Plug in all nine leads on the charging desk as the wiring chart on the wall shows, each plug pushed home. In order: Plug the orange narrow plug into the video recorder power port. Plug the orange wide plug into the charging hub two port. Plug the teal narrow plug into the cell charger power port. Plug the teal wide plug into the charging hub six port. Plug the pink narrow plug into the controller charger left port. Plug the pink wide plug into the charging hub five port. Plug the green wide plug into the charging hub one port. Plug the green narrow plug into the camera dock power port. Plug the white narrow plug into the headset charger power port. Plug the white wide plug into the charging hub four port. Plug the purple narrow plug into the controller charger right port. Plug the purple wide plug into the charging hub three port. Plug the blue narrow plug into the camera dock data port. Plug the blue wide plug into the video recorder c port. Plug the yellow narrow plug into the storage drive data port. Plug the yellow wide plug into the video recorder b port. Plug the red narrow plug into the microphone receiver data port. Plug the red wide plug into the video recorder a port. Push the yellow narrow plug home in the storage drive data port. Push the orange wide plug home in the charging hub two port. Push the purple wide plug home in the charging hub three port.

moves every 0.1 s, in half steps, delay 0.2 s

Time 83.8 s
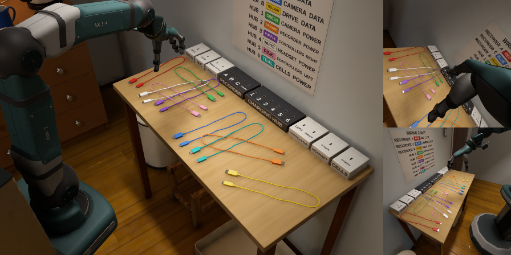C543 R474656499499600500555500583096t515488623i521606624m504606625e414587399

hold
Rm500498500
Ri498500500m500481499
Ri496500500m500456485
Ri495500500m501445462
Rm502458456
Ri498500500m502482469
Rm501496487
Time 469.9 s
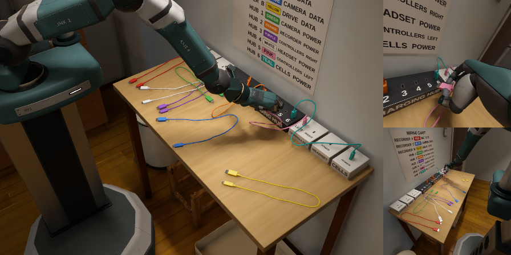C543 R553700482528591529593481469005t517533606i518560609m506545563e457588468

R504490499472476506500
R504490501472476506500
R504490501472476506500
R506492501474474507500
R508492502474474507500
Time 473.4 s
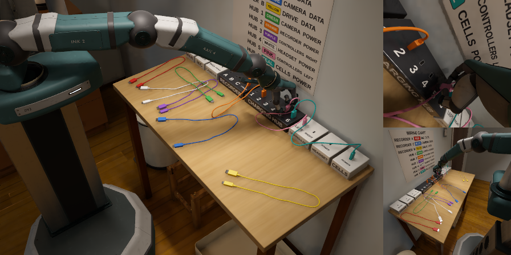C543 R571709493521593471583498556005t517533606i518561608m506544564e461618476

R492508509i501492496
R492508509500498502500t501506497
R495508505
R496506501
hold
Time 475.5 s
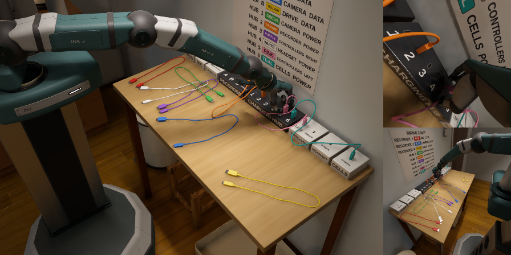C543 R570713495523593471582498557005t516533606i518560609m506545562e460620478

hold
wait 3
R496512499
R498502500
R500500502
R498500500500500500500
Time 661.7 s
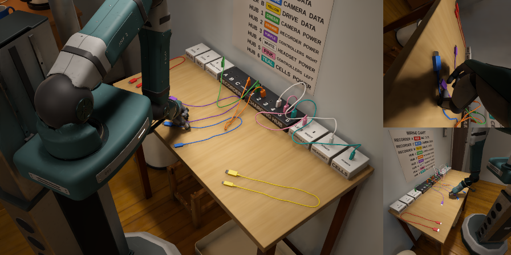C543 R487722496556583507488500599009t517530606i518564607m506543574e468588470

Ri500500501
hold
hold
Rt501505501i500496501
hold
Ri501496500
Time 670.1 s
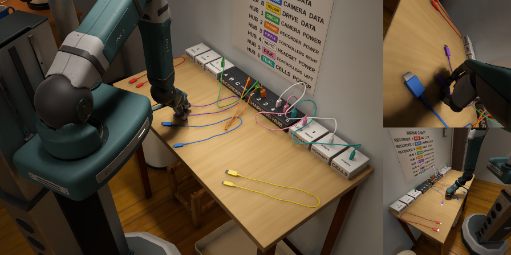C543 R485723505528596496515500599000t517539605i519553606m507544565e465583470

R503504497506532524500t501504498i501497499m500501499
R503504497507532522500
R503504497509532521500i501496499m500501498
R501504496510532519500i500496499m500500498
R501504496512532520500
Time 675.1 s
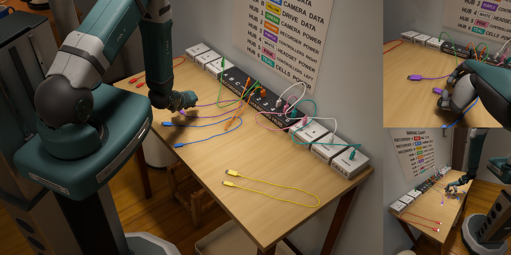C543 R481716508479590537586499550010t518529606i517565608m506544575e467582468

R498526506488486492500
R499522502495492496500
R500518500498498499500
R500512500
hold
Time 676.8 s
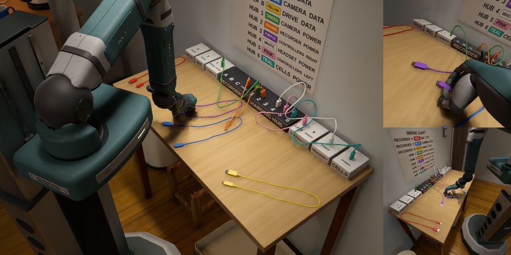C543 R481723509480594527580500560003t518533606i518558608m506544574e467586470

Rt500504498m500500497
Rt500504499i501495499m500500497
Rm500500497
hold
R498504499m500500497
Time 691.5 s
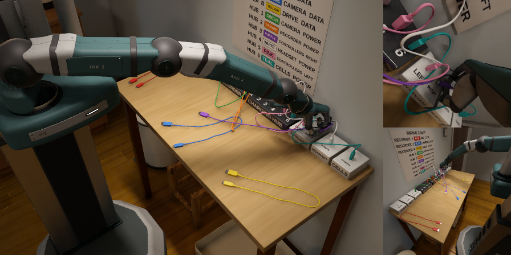C543 R591711463526592471584494554001t517536606i518559607m506546563e477624450

R495504505t502510495i502491495
R495502505t502511494i502490495
R492502506500498500500t503513493i503488494
R492502508t503514492i503487493
R489504510
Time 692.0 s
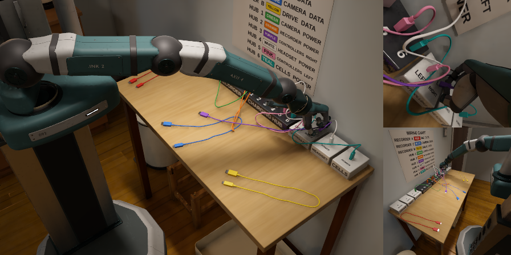C543 R591710464526592471584493554001t516537606i519559608m506546563e477622450

R487506511500498502500
R487508511498496501500
R487510511
R489510512500498502500
hold
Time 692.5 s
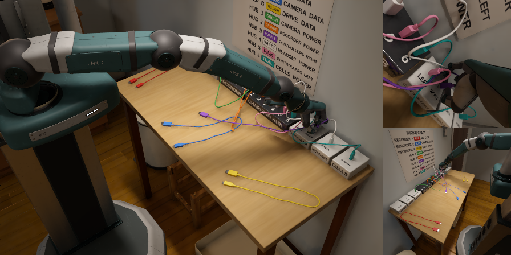C543 R589710466527592471583493556000t513538605i528557608m506546562e477619451

Rt507514492i493489493
hold
hold
Rt507515492i497486491
hold
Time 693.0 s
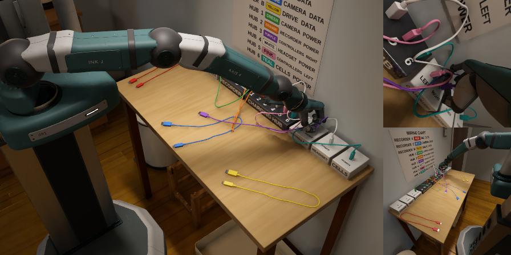C543 R589710467527592471583493556000t513538606i524559609m506546562e477619451

R495508503
R494506500
R494510500
R494514500
R494518499
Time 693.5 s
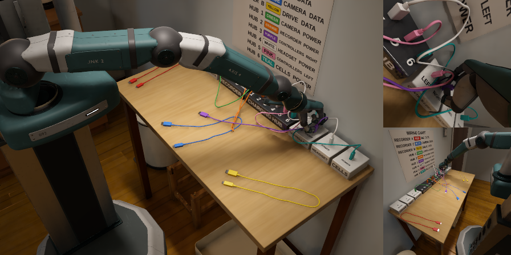C543 R588710467527592471583493556001t514537607i518560609m506546562e477618451

R494522499
R494524499
R495526497
hold
hold
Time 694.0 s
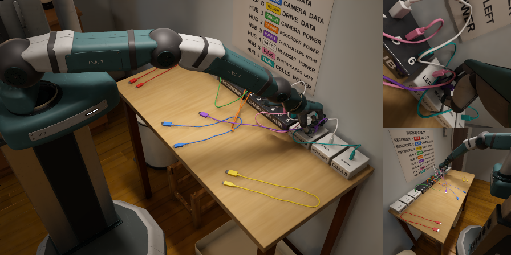C543 R588711467527592471583493556001t514537606i518560609m506546562e477620451

R494520499
hold
hold
R494518499
R498510500
R500500500
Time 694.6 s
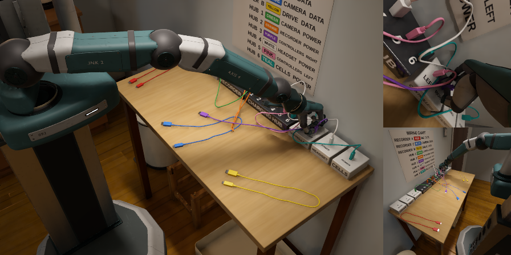C543 R588711467527592471583493556001t514537606i518560609m506546562e477620451

R500500500
R500500500
Rt505515492i503485491
Rt504512494i502488493
Rt504512494i502488493
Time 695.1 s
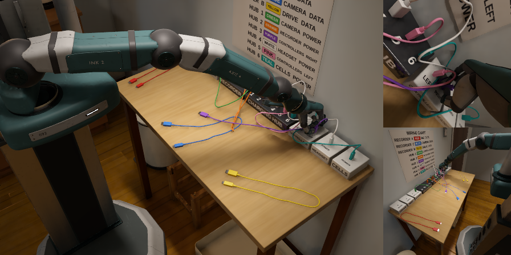C543 R588711467526592471583494556001t514536606i518560609m506546562e477620451

hold
hold
Rt504513493i502486492
Ri502487492m500499500
R497500503t503506496i501494495m500498503
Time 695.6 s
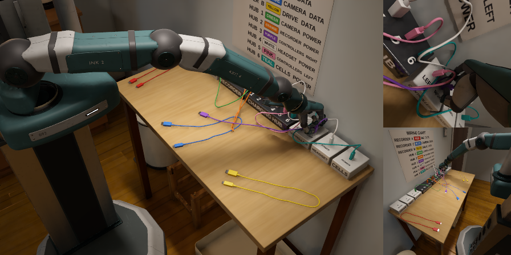C543 R589711466526592471583494556001t515536607i519560609m506546563e477620451

R496496507t503495500i500504498m500498507
R493492513500498500500t502491499i499509499m500499508
R492484515t501488501i499510500m500500507
R493470513500498500500m500500507
R493456511t500496500m500500504
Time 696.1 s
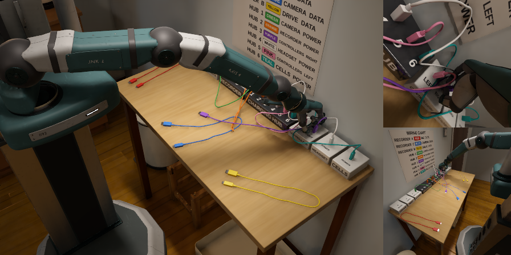C543 R587710468526592471582494557008t517531606i518565607m506543569e477616452

R494442507
R497442503i500499500
R498464501
hold
hold
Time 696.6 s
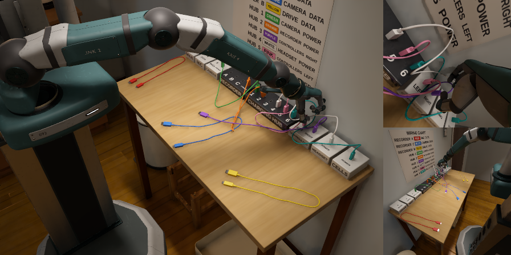C543 R586698470527592472582494557017t517525606i517570608m506543574e476604453

hold
R470476478501504502500t500501500i500499500
R437458456501508502500t500503500i500496499m500500499
R413468443501510502500t500502500i500498499m500500499
R406494448503510505500t500504499i501496499m500500498
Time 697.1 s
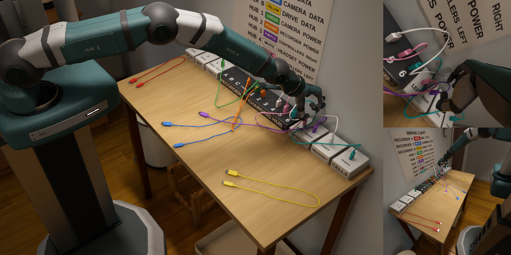C543 R582694468525593472583494556016t517525606i517568608m506543574e473593451

R402512472502506507500t500501500i500501500m500500501
R398518497t500500501i500501501
R399520526503496505500
R406520549503492505500t500499500
R410520562503490505500
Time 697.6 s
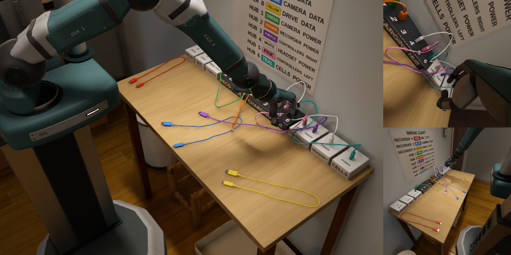C543 R556694461522594473585495552012t517528607i518567608m506543574e466576450

R412520565502488507500
R412520565500488506500
R412520565501486504500
R411520567503486505500
R409518566503486505500
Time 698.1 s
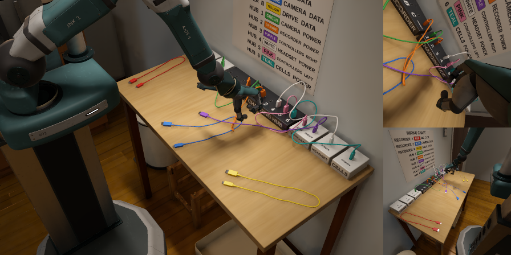C543 R532700477521595477580497560013t517527606i517567608m506543574e461570459

R411518567501484504500
R411520567501484504500
R414528565501484504500
R424534559501486504500
R449544539501490504500
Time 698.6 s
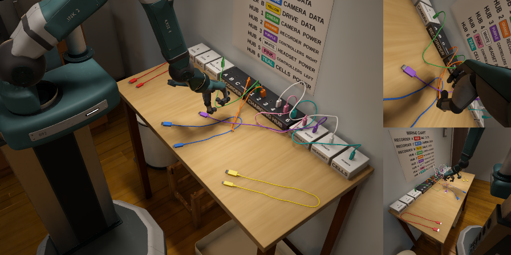C543 R509705494520596481570499571013t517527606i517567608m506543574e456570471

R477548519
R494532507
R497510503
hold
hold
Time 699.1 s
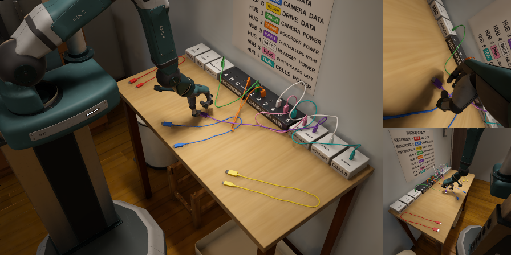C543 R500715500519597483566500575013t517527606i517567608m506543574e458576476

R508518510502502500500
R516536518501502502500
R513538515
R504528507
R500518502
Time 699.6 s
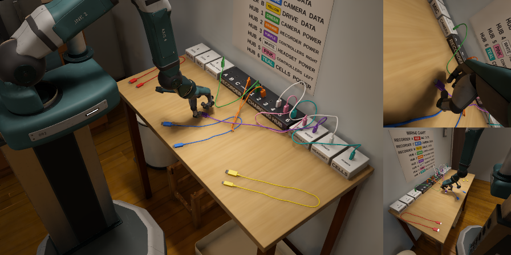C543 R502719503518597483566501575013t517527606i518567608m506543574e460582478

R500512500
hold
hold
R499504498500500500500
Ri499502501
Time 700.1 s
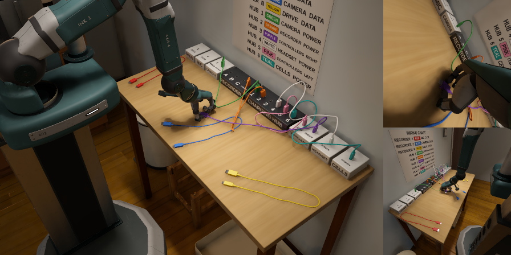C543 R502723504518597484567500575012t517527606i518566607m506543574e460584479

hold
Rt500505500i500497501
hold
Ri500496501
R499506498i500496501
Rt500501500i500496501
Rt500502500i500496501
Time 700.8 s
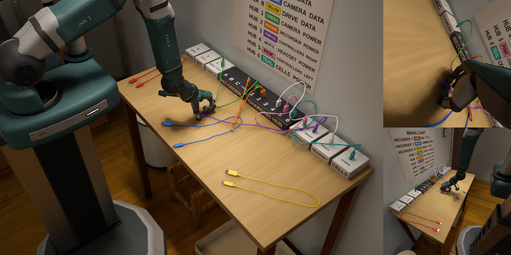C543 R502723504519597484567500575006t517532606i518563607m506543574e461585479

Rt500499499i500499500
Rt500501499i500498499m500500498
Rt501503498i501496498m500500497
Rm500500497
Rt501505498i501495499m500500497
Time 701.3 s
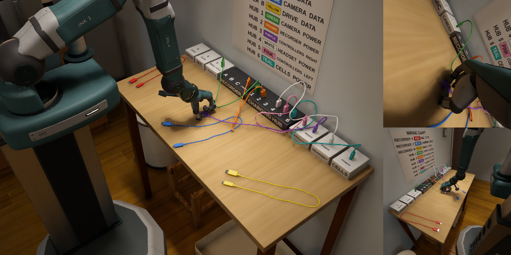C543 R502723504519597484567500575005t517532606i518561606m506543573e461585479

Rt500504499m500500497
Rm500500497
Rm500500497
Rm500500497
Rm500500497
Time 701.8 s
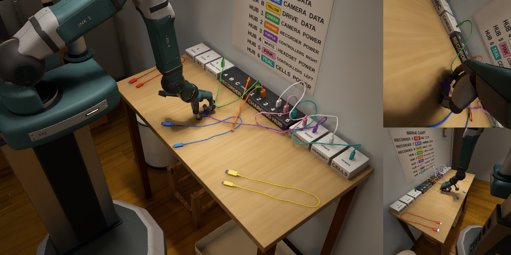C543 R503723504519597484567499575005t518533606i518561607m506543568e461585479

R497504495501502502500
R497506495506512508500m500500497
R497506495511524513500
R499506496515530516500
R499506496517530515500i500494499m500501499
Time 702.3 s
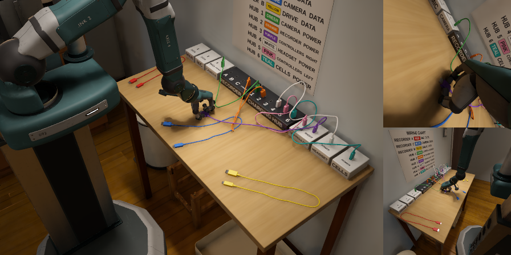C543 R502723504513598488573499569005t518533606i518561607m507544564e461584479

R499504496517530515500
R499504496517532513500
R500506494519532513500
R500506494520532511500
R497506495520530509500
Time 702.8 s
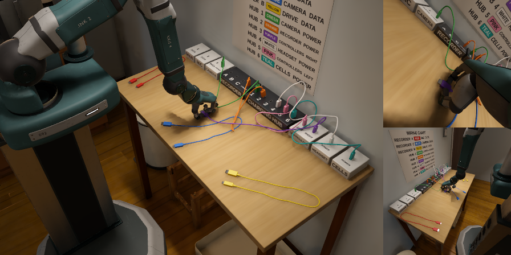C543 R502723504499600503589499545005t518533606i518561607m506544563e461585477

R497506495520530509500
R497506495521530507500
R497506495523530506500
R499506498523530506500
R499506498526530504500
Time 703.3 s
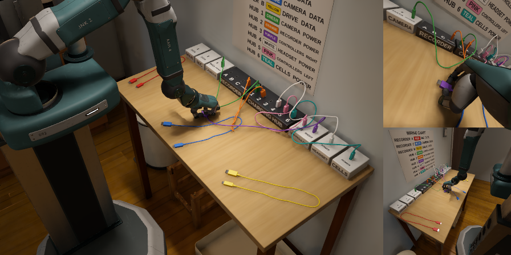C543 R501723505496597523598499519005t517533606i518561608m506544563e463586476

R497506497526528502500
R497506497526528502500
R497508497527526500500
R497508497529526499500
R497508497530524497500
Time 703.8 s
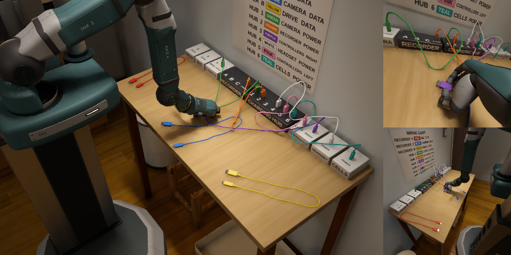C543 R502723505503589545600499494005t517533606i518561608m506544563e464590476

R496508499530522495500
R496508499532522496500
R498508500532520494500
R498508500533518492500
R499508498531516491500
